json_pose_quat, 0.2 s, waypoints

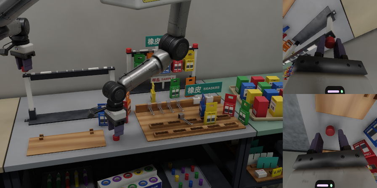R 121 70 899, 0 0 -100, 97 -23 0, 45. L 518 231 1115, 0 0 -100, 98 22 0, 27. Base. Camera -715 779 1583, 63 -65 -43, -72 -70 0
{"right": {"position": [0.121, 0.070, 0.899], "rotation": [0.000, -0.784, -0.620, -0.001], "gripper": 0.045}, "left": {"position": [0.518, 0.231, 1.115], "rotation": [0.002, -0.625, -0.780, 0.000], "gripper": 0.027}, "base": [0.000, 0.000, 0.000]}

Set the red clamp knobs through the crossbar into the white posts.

{"left": {"position": [0.517, 0.232, 1.115], "rotation": [-0.001, -0.625, -0.781, 0.001], "gripper": 0.021}}
